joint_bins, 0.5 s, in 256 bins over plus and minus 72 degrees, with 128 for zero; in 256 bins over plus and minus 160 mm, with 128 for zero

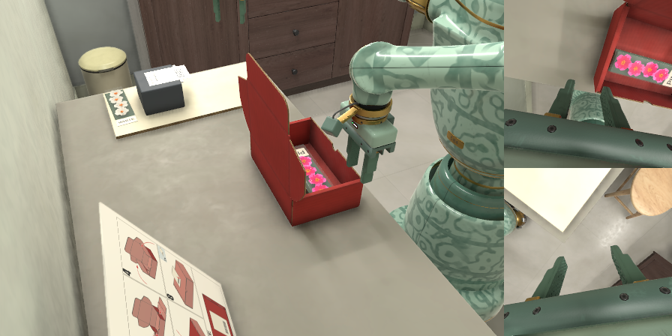R joints 137 64 -126 53 -110 111 -104, 542 -613 139, 1 1 -100, 80 -60 1, 67. L joints 139 27 -122 93 -87 89 27, 563 146 139, 0 0 -100, -1 -100 0, 40. Torso joints 172. Base. Camera 976 671 703, -27 -71 -66, -93 38 -3

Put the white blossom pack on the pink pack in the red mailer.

128 128 128 128 128 128 128 155 128 128 128 128 128 128 128 93 128 131 66 143
